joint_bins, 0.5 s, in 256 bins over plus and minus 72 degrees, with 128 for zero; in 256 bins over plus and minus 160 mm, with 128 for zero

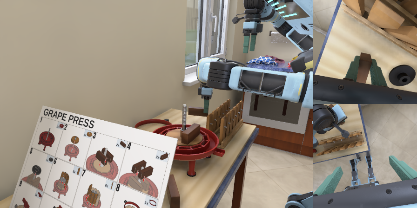R joints 159 32 -89 99 -53 105 -107, 412 -130 1175, 0 0 -100, 0 -100 0, 110. L joints 123 3 -98 69 95 -84 -97, 561 -22 878, 1 0 -100, -30 95 0, 25. Torso joints 366. Base. Camera 149 1008 1264, 55 -78 -31, -82 -57 -1

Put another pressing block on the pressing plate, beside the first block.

128 128 128 128 128 128 128 255 140 161 131 158 135 121 168 0 128 128 128 128
